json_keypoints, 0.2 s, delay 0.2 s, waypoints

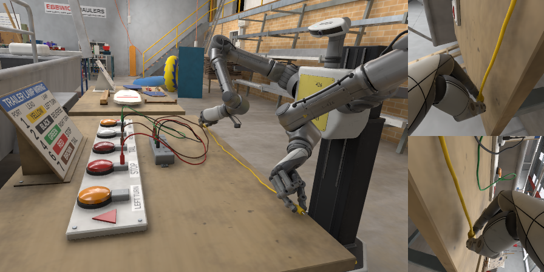R 510 -295 28, 1 -81 -59, 100 0 1, 1, tips 16 38 134, 18 62 135, 6 47 74, -11 44 65. L 508 491 30, -1 80 -60, -100 -1 -1, 1, tips 16 -38 135, 17 -62 136, 7 -47 72, -11 -44 63. Base. Camera 909 984 370, -29 -91 -29, -96 28 5
{"right": {"points": [508.7, -198.2, 98.6, 499.6, -294.9, 27.4, 520.2, -294.8, 27.6], "thumb": [16.4, 37.7, 134.1], "index": [18.2, 61.8, 135.1], "middle": [6.5, 47.1, 74.3], "ring": [-11.1, 43.6, 65.4]}, "left": {"points": [508.7, 394.3, 102.0, 497.8, 490.4, 30.2, 518.3, 490.7, 30.3], "thumb": [16.4, -37.9, 134.7], "index": [17.1, -61.9, 135.6], "middle": [7.3, -47.4, 72.5], "ring": [-10.7, -44.0, 63.4]}, "base": [0.0, 0.0, 0.000]}

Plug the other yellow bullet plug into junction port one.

{"right": {"points": [512.6, -192.6, 169.2, 503.6, -272.1, 79.2, 523.6, -272.8, 80.1], "thumb": [17.4, 48.4, 131.2], "index": [18.5, 54.3, 132.6], "middle": [6.5, 47.2, 69.4], "ring": [-11.1, 45.1, 61.5]}, "left": {"points": [551.8, 399.1, 173.2, 541.3, 477.1, 82.1, 561.4, 479.4, 84.0], "thumb": [17.4, -47.9, 131.7], "index": [19.1, -52.9, 132.6], "middle": [7.3, -47.9, 68.5], "ring": [-10.7, -46.1, 60.6]}, "base": [0.0, 0.7, 0.001]}
